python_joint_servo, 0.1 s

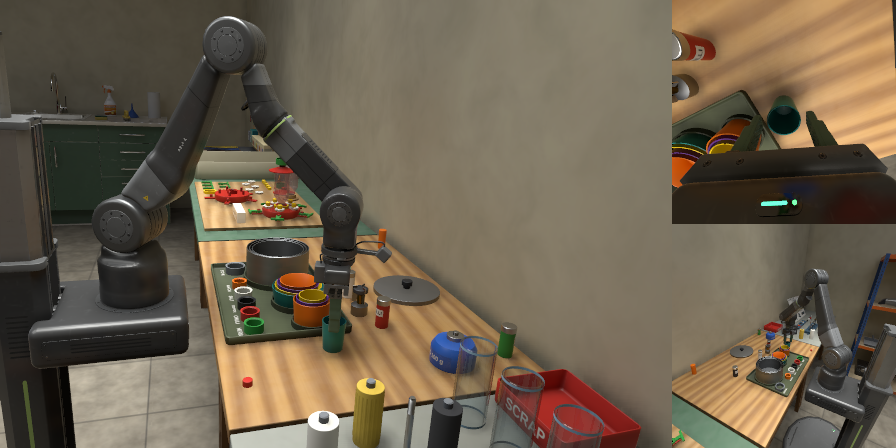R joints 26 39 94 0 47 -6, 448 -262 70, 0 0 -100, -35 -94 0, 63. Torso joints 480. Base. Camera 142 -1135 533, 31 91 -28, 95 -30 6
arm.servo_j([0.453, 0.682, 1.636, -0.001, 0.822, -0.096])
arm.gripper.move(0.063)
torso.move(0.480)
base.move(0.000, 0.000, 0.000)

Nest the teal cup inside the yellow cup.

arm.servo_j([0.454, 0.682, 1.639, 0.000, 0.820, -0.097])
arm.gripper.move(0.045)
